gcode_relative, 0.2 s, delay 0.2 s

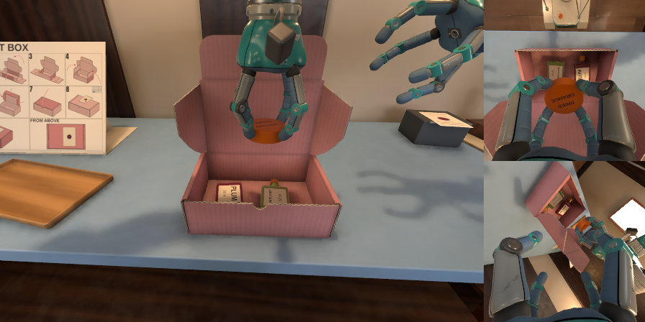R 503 -214 1081, 1 82 -58, 1 58 82, 86, tips 0 -50 123, 50 0 123, 0 49 123, -50 0 123. L 452 -25 1011, 1 0 -100, -70 72 0, 51, tips 0 31 123, 32 0 124, 0 -33 124, -32 0 124. Base. Head 2 31. Camera 166 2 1124, 85 2 -52, 3 -100 0

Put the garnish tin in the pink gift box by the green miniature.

T2 G91 G1 X0.0 Y0.0 Z0.0 A0.0 B0.0 C0.0 S35.9
